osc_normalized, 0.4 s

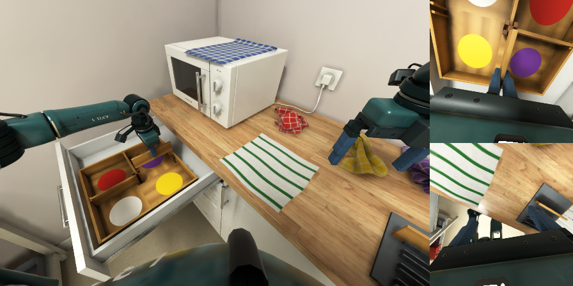R 361 -255 348, 0 -1 -100, 1 -100 1, 110. L 520 320 128, 0 1 -100, 66 75 1, 7. Base. Head 8 42. Camera 112 12 584, 73 10 -67, 14 -99 0

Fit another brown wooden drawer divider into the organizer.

[0.000, 0.000, 0.000, 0.000, 0.000, 0.000, -1.00, 0.003, 0.007, -0.053, 0.000, 0.000, 0.000, 0.99, 0.000, 0.000, 0.000, 0.000, 0.000]
